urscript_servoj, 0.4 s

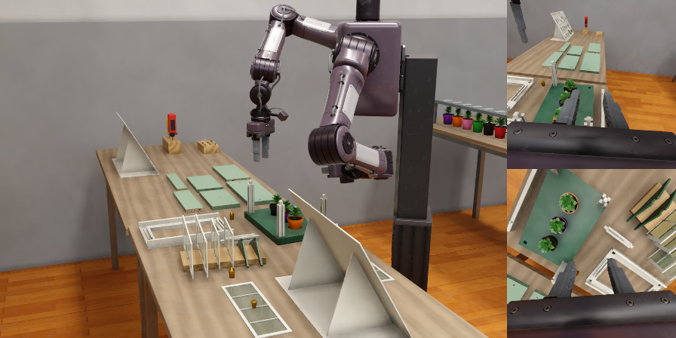R joints 110 8 -122 109 -57 9 24, 385 -11 277, 0 -1 -100, 29 96 -1, 46. L joints 13 52 -124 125 57 5 7, 152 -7 245, 56 -78 -27, -81 -58 0, 34. Torso joints 921. Base. Camera -29 1832 732, 22 -94 -26, -97 -23 -1
servoj([1.9148, 0.1482, -2.1351, 1.9014, -0.9965, 0.1650, 0.4213]) # right
rq_move(148) # right
servoj([0.2356, 0.9144, -2.1565, 2.1848, 1.0026, 0.0905, 0.1167]) # left
rq_move(176) # left
set_torso([0.921])
set_base([0.000, 0.000, 0.0000])

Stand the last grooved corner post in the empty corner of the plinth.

servoj([1.8126, 0.0179, -2.2447, 1.8153, -0.8900, -0.0096, 0.1697]) # right
servoj([0.2348, 0.9158, -2.1573, 2.1865, 1.0028, 0.0918, 0.1154]) # left
set_base([0.000, 0.000, -0.0002])
